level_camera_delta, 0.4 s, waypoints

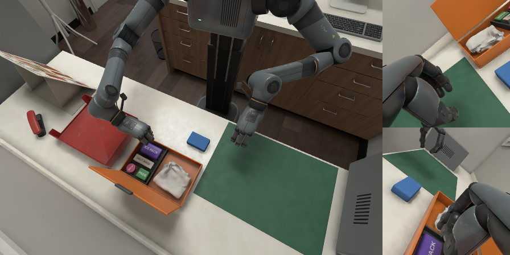R -207 685 301, 24 96 -13, 85 -28 -45, 0, tips 24 44 81, 24 48 124, 6 44 75, -13 40 67. L 151 672 295, -9 98 -16, 46 18 87, 27, tips 17 -25 123, 25 -68 124, 6 -69 125, -15 -69 121. Base. Camera 800, -5 89 45, 100 5 0

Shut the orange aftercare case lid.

R500500500500500500509t496481537i503535504m500515534r500500500 L500500500500500500501t500500500i500500500m500501500r500501500 B500500500
